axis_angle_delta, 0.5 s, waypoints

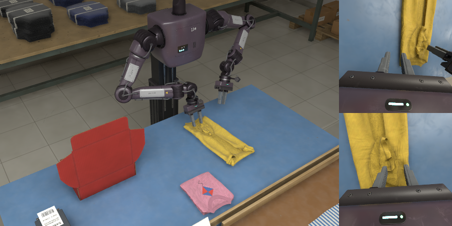R 316 -54 64, 35 3 -94, 0 -100 -4, 38. L 286 145 110, 34 -40 -85, 0 -91 42, 25. Base. Camera 1588 -1091 1350, -67 45 -60, 56 83 -1

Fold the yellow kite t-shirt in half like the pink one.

right position: -1.5 -3.4 2.6; rotation: 1.00 0.02 0.01 10.0
left position: 0.0 0.0 0.0
base: 0.0 0.0 0.0
